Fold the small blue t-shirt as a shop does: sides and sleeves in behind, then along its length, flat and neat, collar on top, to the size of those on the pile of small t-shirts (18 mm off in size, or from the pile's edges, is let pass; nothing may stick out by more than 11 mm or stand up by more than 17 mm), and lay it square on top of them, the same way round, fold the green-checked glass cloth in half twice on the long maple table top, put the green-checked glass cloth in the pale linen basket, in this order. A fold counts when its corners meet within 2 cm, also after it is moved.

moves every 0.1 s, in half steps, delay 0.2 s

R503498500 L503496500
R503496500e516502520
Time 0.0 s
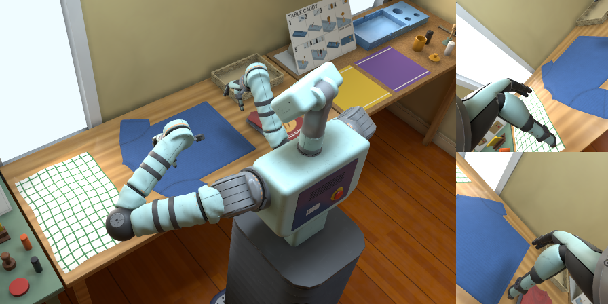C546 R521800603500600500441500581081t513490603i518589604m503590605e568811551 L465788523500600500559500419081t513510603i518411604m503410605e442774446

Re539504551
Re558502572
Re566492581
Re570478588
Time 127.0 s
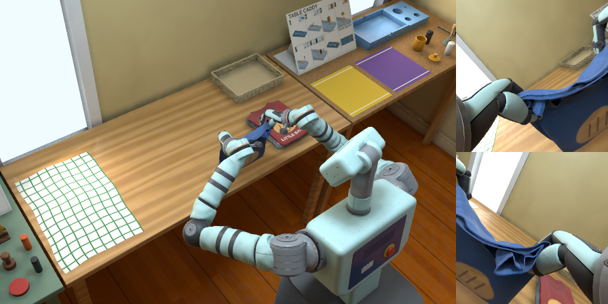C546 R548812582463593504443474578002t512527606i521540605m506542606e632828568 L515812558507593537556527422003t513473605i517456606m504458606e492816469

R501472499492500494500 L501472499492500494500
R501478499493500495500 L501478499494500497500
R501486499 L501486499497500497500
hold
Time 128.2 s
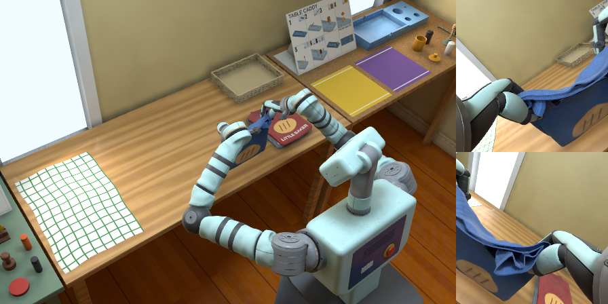C546 R548804582470595495442486580002t512527606i521540605m506542606e628818571 L515804559515595527558514420003t513473605i517456606m504458606e491807473

hold
hold
hold
B500498500
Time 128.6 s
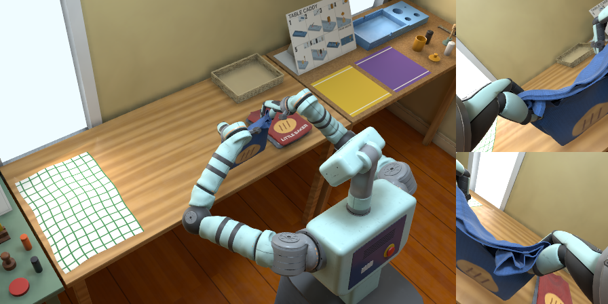C546 R548804582470595495442486580002t512527606i521540605m506542606e628818571 L515804558515595527558514420003t513473605i517456606m504458606e491807473

B500491500
B500480500
L508496503499500501500 B500468500
B500458500
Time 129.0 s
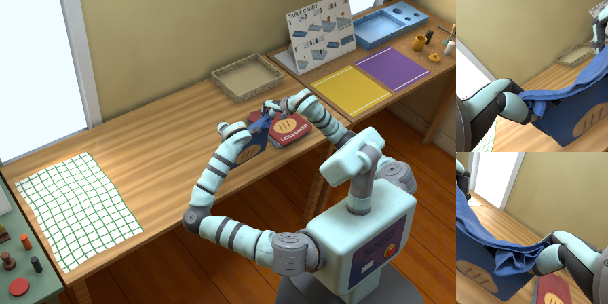C546 R549804583470595495442486580002t512527606i521540605m506542606e629818572 L516804559515595528558514420003t513473605i517456606m504458606e493807474

B500450500
B500443500
L502496496 B500438500
B500436500
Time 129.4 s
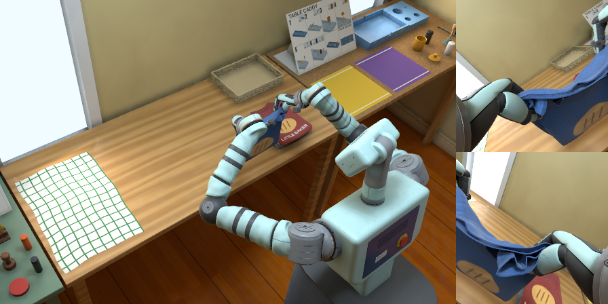C546 R564804594470595495442486580002t512527606i521540605m506542606e644818582 L531804570515595527558514420003t513473605i517456606m504458606e507806485

B500436500
B500437500
B500440500
B500445500
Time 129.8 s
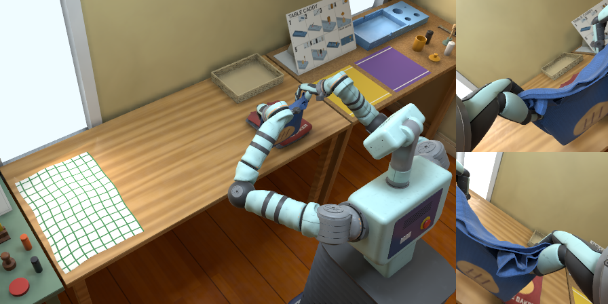C546 R586804610470595495442486580002t512527606i521540605m506542606e666818599 L553804586514595527558514420003t513473605i517456606m504458606e529807500

B500452499
B500462499
B500472500
B500483500
